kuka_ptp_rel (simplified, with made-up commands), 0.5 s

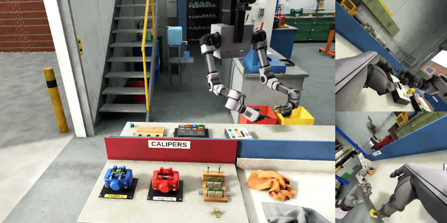R joints 21 -1 80 59 -68 19, 584 -47 144, -17 93 -34, 98 11 -18, 65, tips 16 -8 124, 25 101 126, 5 44 74, -11 40 66, -27 38 60. L joints 18 8 70 100 -63 -9, 559 79 148, -12 -99 -6, -99 13 -11, 20, tips 15 -29 124, 22 -65 125, 5 -64 125, -11 -40 66, -27 -38 59. Torso joints 604. Base. Camera 1764 -1012 884, -87 23 -45, 27 96 -3

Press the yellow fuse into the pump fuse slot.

R: PTP_REL {A1 3.15, A2 -0.94, A3 -7.82, A4 7.89, A5 1.91, A6 -4.86}
R: GRIP(67.2)
R: SET_thumb({thumb_x -0.7, thumb_y -2.1, thumb_z -1.3})
L: PTP_REL {A1 0.87, A2 -0.95, A3 -4.77, A4 6.18, A5 -2.40, A6 -3.93}
L: GRIP(20.7)
